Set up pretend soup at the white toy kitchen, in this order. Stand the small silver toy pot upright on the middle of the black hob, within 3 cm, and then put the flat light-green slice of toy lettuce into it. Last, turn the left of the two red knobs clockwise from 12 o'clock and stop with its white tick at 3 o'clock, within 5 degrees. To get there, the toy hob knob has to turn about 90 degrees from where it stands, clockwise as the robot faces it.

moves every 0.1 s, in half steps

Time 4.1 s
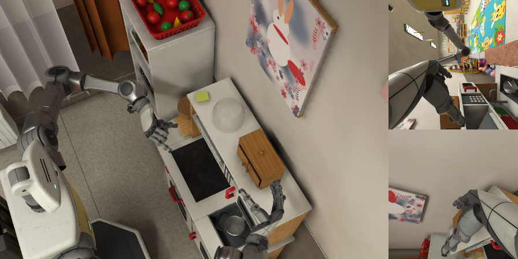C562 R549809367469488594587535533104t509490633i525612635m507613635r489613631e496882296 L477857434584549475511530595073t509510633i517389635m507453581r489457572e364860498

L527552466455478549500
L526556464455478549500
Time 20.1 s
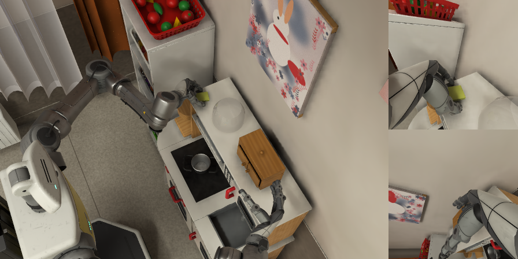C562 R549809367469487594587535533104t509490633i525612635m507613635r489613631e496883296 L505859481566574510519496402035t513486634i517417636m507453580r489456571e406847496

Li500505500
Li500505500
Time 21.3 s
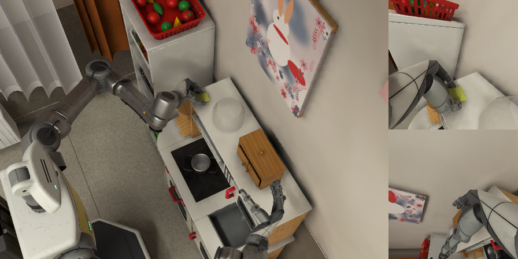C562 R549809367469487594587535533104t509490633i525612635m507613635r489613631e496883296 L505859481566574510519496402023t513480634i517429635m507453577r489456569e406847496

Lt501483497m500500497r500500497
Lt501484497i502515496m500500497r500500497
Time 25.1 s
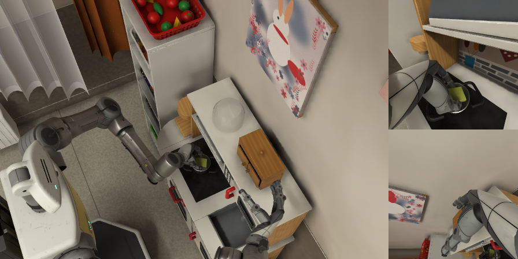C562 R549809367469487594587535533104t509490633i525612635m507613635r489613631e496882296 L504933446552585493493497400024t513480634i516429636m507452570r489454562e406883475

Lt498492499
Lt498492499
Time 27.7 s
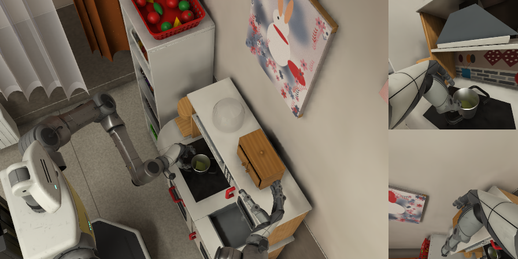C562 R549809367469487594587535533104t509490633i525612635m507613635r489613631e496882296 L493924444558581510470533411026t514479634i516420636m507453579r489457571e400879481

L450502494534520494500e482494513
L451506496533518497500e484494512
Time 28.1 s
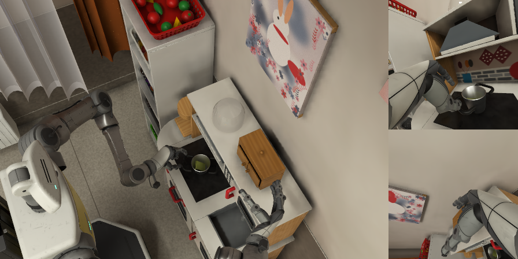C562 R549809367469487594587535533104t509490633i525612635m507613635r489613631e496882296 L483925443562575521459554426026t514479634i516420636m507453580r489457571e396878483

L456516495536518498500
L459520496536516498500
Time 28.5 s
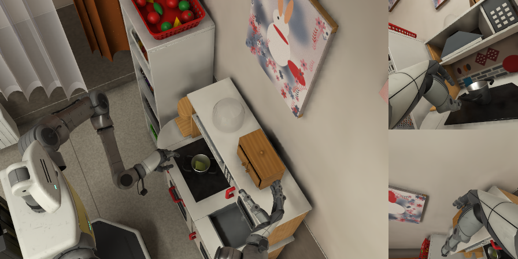C562 R549809367469487594587535533104t509490633i525612635m507613635r489613631e496882296 L475928443567567533453572449026t514479634i516420636m507453580r489457571e392879484

L462526499534514499500
L465528499534514499500e475516493
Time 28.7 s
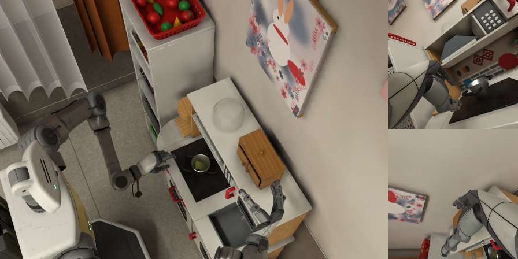C562 R549808367469488594587535533104t509490633i525612635m507613635r489613631e496882296 L471931443569563537451577461026t514479634i516420636m507453580r489457571e390880483

L467532498537516500500e471518494
L467534498537516500500e483514494
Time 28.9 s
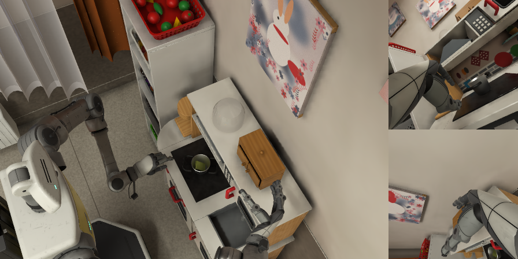C562 R549809367469487594587535533104t509490633i525612635m507613635r489613631e496883296 L467934443571557541449582474026t514479634i516420636m507453580r489457571e387883483

L468534497535516501500e497508495
L471536498535514501500e502508492
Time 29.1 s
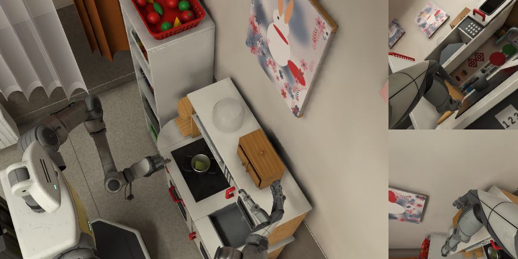C562 R549809367469488594587535533104t509490633i525612635m507613635r489613631e496883296 L464937443573552544448585488026t514479634i516420636m507453580r489457571e386884482

L471538498536514502500e491512492
L473538497536514502500e480516489
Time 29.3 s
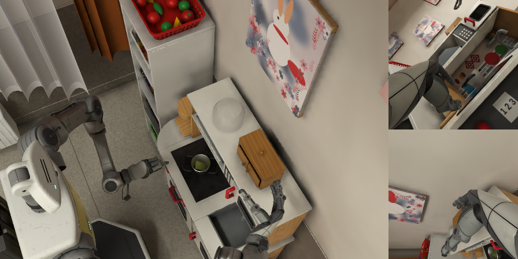C562 R549809367469488594587535533104t509490633i525612635m507613635r489613631e496882296 L462941443575546547447585502026t514479634i516420636m507453580r489457571e386885481

L473538497536514502500
L475538501536514502500
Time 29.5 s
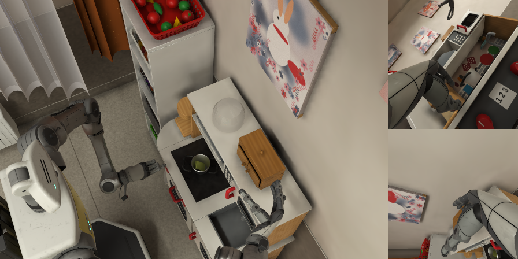C562 R549808367469488594587535533104t509490633i525612635m507613635r489613631e496882296 L459945442578539549447584516026t514479634i516420636m507453580r489457571e384887480

L478540501535514505500
L478540501535512505500
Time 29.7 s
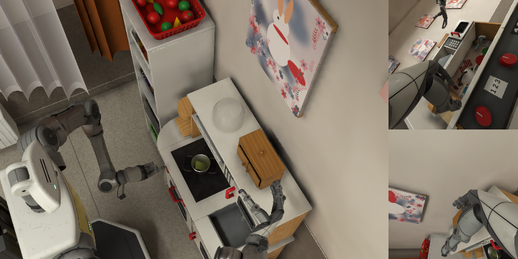C562 R549809367469488594587535533104t509490633i525612635m507613635r489613631e496882296 L457948443579535550448581526026t514479634i516420636m507453580r489457571e384888479

L479540500537512504500
L482538501537512504500
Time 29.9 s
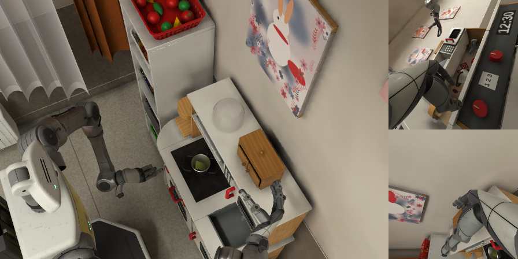C562 R549809367469488594587535533104t509490633i525612635m507613635r489613631e496882296 L455953443581528551448575542026t514479634i516420636m507453580r489457571e384889477

L486536504537512504500
L488534503535510505500
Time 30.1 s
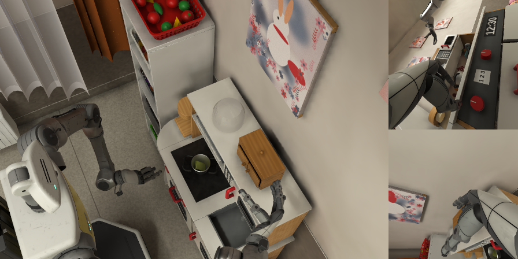C562 R549809367469488594587535533104t509490633i525612635m507613635r489613631e496882296 L453957443583522551450567554026t514479634i516420636m507453580r489457571e384890476

L490532503533510504500
L493528504532508503500e516506491
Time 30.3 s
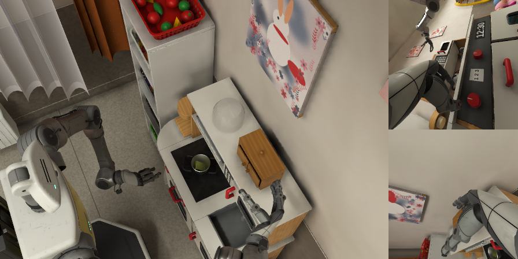C562 R549809367469488594587535533104t509490633i525612635m507613635r489613631e496882296 L452960443585517550451560564026t514479634i516420636m507453580r489457571e385891475

L499526505530508504500
L500522504528508505500
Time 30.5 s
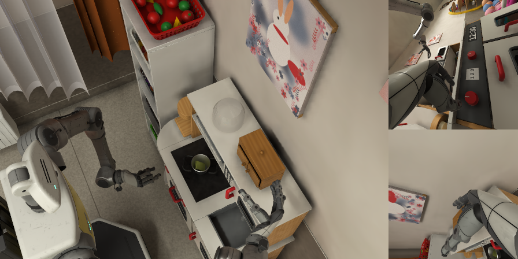C562 R549809367469488594587535533104t509490633i525612635m507613635r489613631e496883296 L452963444586512549453552571026t514479634i516420636m507453580r489457571e387892474

L501520506525506504500
L503518505524506502500
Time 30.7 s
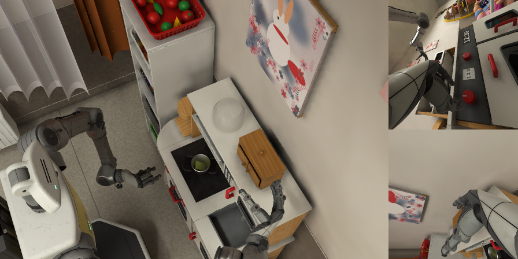C562 R549809367469488594587535533104t509490633i525612635m507613635r489613631e496883296 L452965444588508548454544577026t514479634i516420636m507453580r489457571e388892473

L506516506523506503500
L506512506520504502500
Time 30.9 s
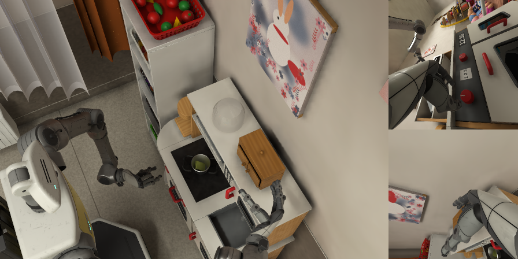C562 R549809367469488594587535533104t509490633i525612635m507613635r489613631e496883296 L453967445589504546455537582026t514479634i516420636m507453580r489457571e389893472

L507512505517504502500
L506510503515504503500
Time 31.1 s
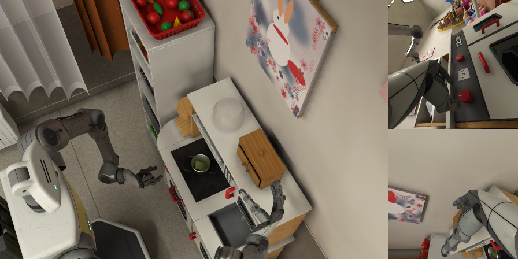C562 R549809367469488594587535533104t509490633i525612635m507613635r489613631e496883296 L454968446589502545457531584026t514479634i516420636m507453580r489457571e389893472

L505506504513502502500
L502502503
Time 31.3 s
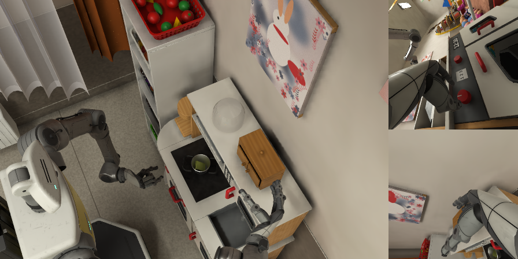C562 R549809367469488594587535533104t509490633i525612635m507613635r489613631e496883296 L455969446590500544457527586026t514479634i516420636m507453580r489457571e390893472

L500500500503500501500
hold
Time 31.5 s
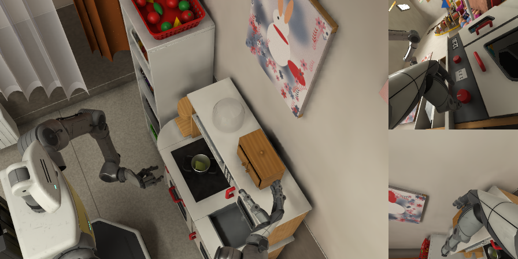C562 R549809367469488594587535533104t509490633i525612635m507613635r489613631e496883296 L455969446590500544457526587026t514479634i516420636m507453580r489457571e390893472

hold
L512498505t500501500i500499500
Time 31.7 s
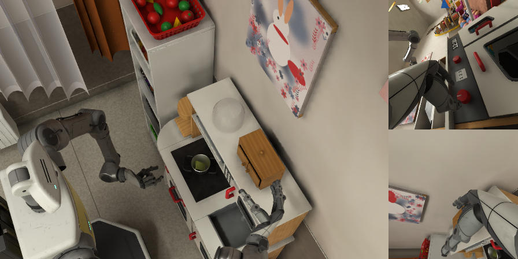C562 R549809367469488594587535533104t509490633i525612635m507613635r489613631e496883296 L455969446590500544457525587026t514479634i516420636m507453580r489457571e390893472

L525498511t500502500i500498500
L535498517
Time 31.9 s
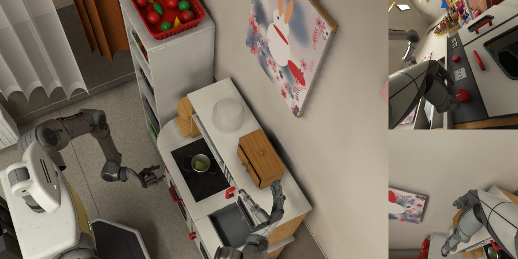C562 R549809367469488594587535533104t509490633i525612635m507613635r489613631e496883296 L457969447590500544457526587027t514480634i516419636m507453580r489457571e391893472

L539500519
L533500518
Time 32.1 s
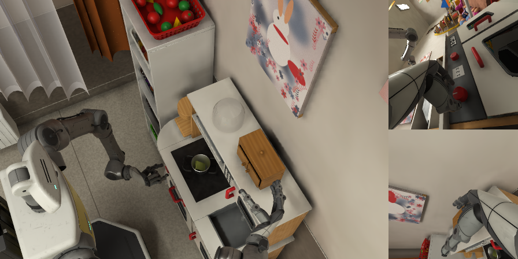C562 R549809367469488594587535533104t509490633i525612635m507613635r489613631e496883296 L461969449590500544457526587029t513480634i516418636m507453580r489457571e393892471

L526498513
hold
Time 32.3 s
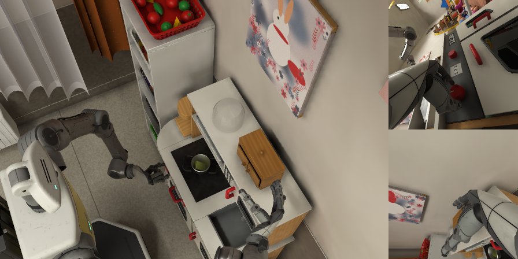C562 R549809367469488594587535533104t509490633i525612635m507613635r489613631e496883296 L464969451590500544457526587029t513480634i516418636m507453580r489457571e394892471

hold
L500498500
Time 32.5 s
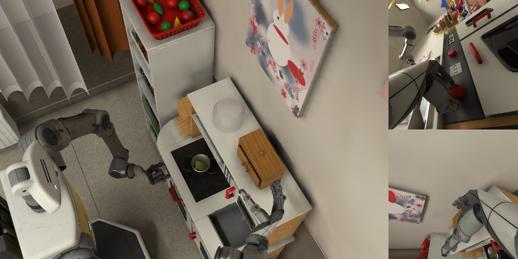C562 R549809367469487594587535533104t509490633i525612635m507613635r489613631e496883296 L465969451590500544457526587029t513480634i516418636m507453580r489457571e394892471

L500498500
hold
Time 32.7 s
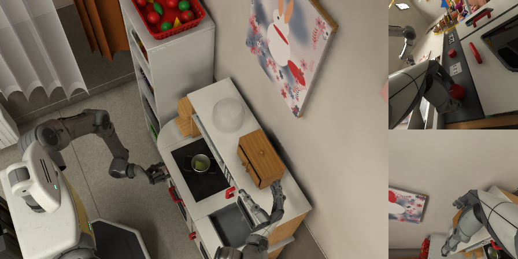C562 R549809367469487594587535533104t509490633i525612635m507613635r489613631e496883296 L465969451590500544457526587029t513481634i516418636m507453580r489457571e394892471

hold
hold
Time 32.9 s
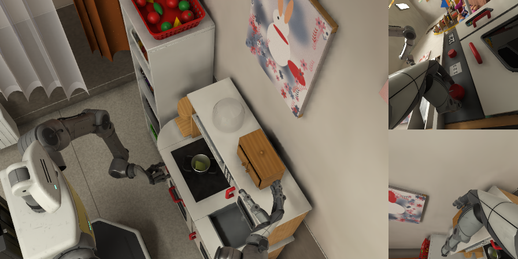C562 R549809367469487594587535533104t509490633i525612635m507613635r489613631e496883296 L465969451590500544457526587029t513481634i516418636m507453580r489457571e394892471

L498500497
hold
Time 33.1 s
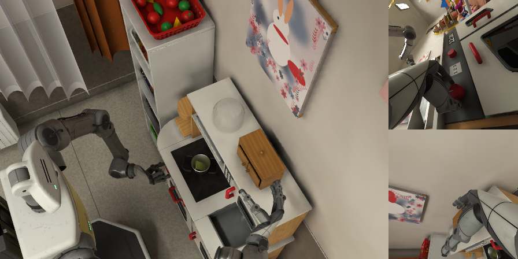C562 R549809367469487594587535533104t509490633i525612635m507613635r489613631e496883296 L465969451590500544457526587029t513481634i516418636m507453580r489457571e394892471

hold
hold
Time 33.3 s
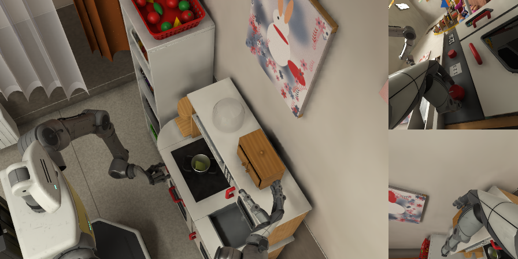C562 R549809367469487594587535533104t509490633i525612635m507613635r489613631e496883296 L465970451590500544457526587029t513481634i516418636m507453580r489457571e394892471

Lt501496500i500505500
Lt501494500i500507500
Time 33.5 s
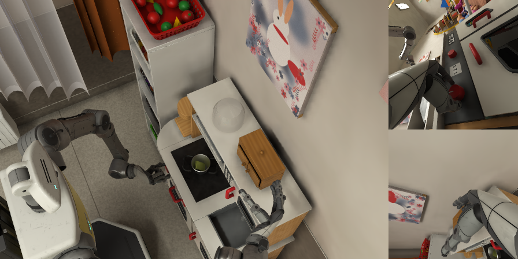C562 R549809367469487594587535533104t509490633i525612635m507613635r489613631e496883296 L465970451590500544457526587027t514480634i516419636m507453580r489457571e394892471

Li500507500
Lt501495500i500507500
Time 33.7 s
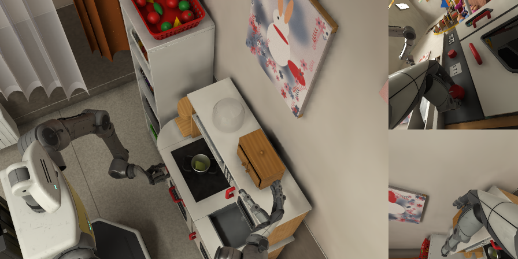C562 R549809367469487594587535533104t509490633i525612635m507613635r489613631e496883296 L465970451590500544457526587022t514476634i516423636m507453580r489457571e394892471

Lt500498499i500505499
Lt500492498i501509497m500500498r500499499
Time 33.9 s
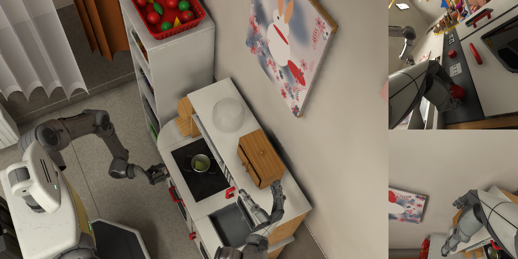C562 R549809367469487594587535533104t509490633i525612635m507613635r489613631e496883296 L465969451590500544457526587021t514476634i516425636m507453580r489457571e394892471

Lt501487497i502514496m500500496r500500497
Lt501485497i502516496r500500497
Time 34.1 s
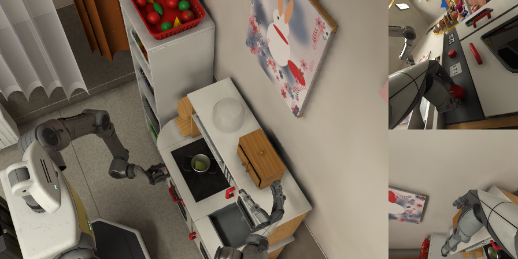C562 R549809367469487594587535533104t509490633i525612635m507613635r489613631e496883296 L465969451590500544457526587020t514475634i516426635m507453578r489456570e394892471

Lt501485497m500500497r500500497
Lt501485497m500500497r500500497
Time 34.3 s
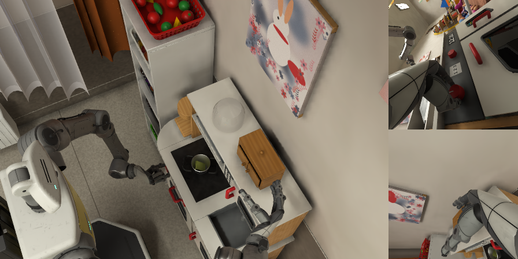C562 R549809367469487594587535533104t509490633i525612635m507613635r489613631e496883296 L465969451590500544457526587019t514475634i516426635m507453576r489457568e394892471

Lt501484497i502516496m500500497r500500497
Lt501484497m500500497r500499497
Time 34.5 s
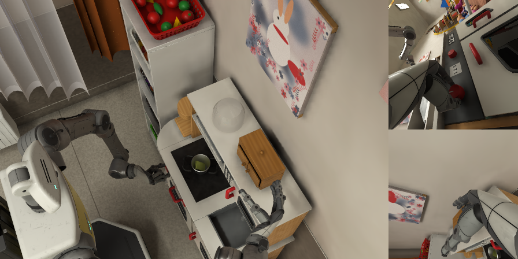C562 R549809367469487594587535533104t509490633i525612635m507613635r489613631e496883296 L465969451590500544457526587019t514475634i516426635m507453574r489457566e394892471

Lt501484496i503517495m500500497r500499497
L498498501506500503500t501483496i503518495m500500497r500499497
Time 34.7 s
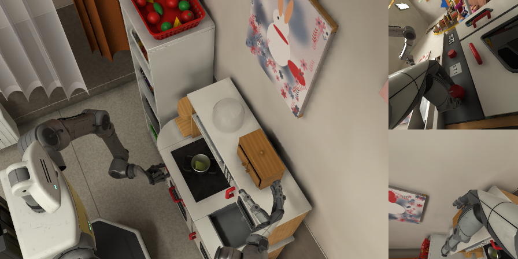C562 R549809367469487594587535533104t509490633i525612635m507613635r489613631e496883296 L465969451590500544457525587019t514474634i516426635m507453572r489456564e394892471

L498498501518502508500t501483496m500500497r500499497
L497498499530502515500t501481495i503520494m500499498e514472524
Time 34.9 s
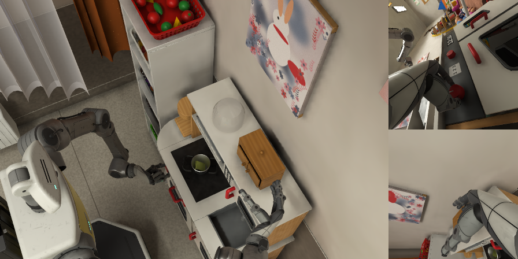C562 R549809367469487594587535533104t509490633i525612635m507613635r489613631e496883296 L465969451590500544457519588019t515474634i516426635m507453570r489455562e395891472

L497500499539500519500t501481495m500499498r500499499
L498500501546500524500t501481495m500499499r500499499e499464535
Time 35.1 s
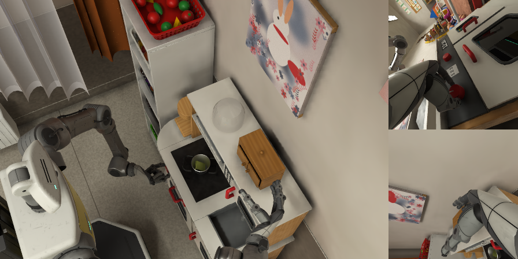C562 R549809367469487594587535533104t509490633i525612635m507613635r489613631e496882296 L465969451590500544456504590019t515474634i517426635m507452569r489454561e396887475

L498498501552500526500t501481495
L498498501556500530500t501481495
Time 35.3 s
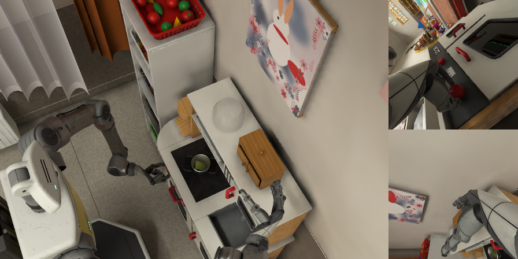C562 R549809366469487594587535533104t509490633i525612635m507613635r489613631e496882296 L465969451590500544456484588019t515474634i517425635m507452568r489454560e395884479

L498500501562500531500t501482495i503521494
L498498501562502531500t501482495
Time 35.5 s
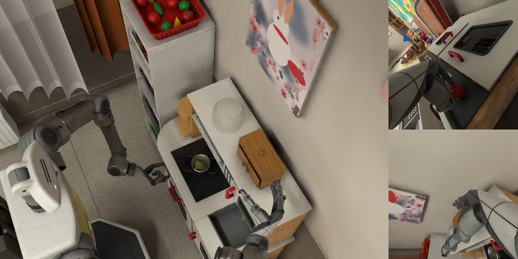C562 R549809367469487594587535533104t509490633i525612635m507613635r489613631e496883296 L465969451590500545459460582019t515474634i517425635m507452568r489454560e395880482

L498498501562502531500t501482495e505478516
L498498501562500531500t501482495
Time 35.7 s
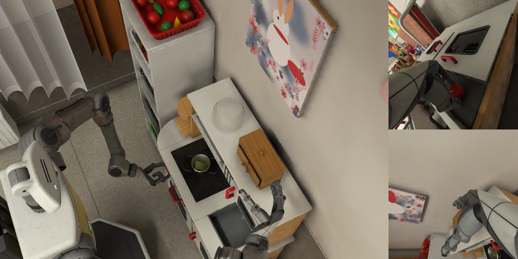C562 R549809367469487594587535533104t509490633i525612635m507613635r489613631e496883296 L465969450590500544465439571019t515473634i517425635m507452568r489454560e395878484

L498498501559498531500t500482495e510492501
L498498501555498528500t500483495
